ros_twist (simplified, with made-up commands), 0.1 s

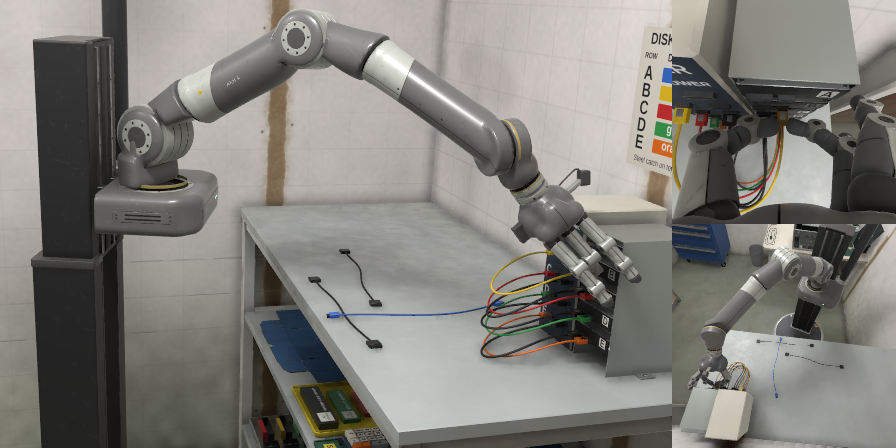R 866 -264 178, 63 11 -77, 26 -96 7, 7, tips 0 -18 158, 30 95 176, 0 13 160, -30 95 176. Base. Camera 432 -1662 613, 0 97 -26, 100 2 5

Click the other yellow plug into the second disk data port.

twist: {linear: {x: 0.000, y: 0.000, z: 0.000}, angular: {x: 0.00, y: 0.00, z: 0.00}}
gripper: {position: 0.000}
thumb: {thumb_x: 0.000, thumb_y: -0.055, thumb_z: 0.030}
index: {index_x: 0.000, index_y: 0.000, index_z: 0.000}
middle: {middle_x: 0.000, middle_y: 0.065, middle_z: 0.040}
ring: {ring_x: 0.000, ring_y: 0.000, ring_z: 0.000}
cmd_vel: {linear: {x: 0.000, y: 0.000}, angular: {z: 0.00}}
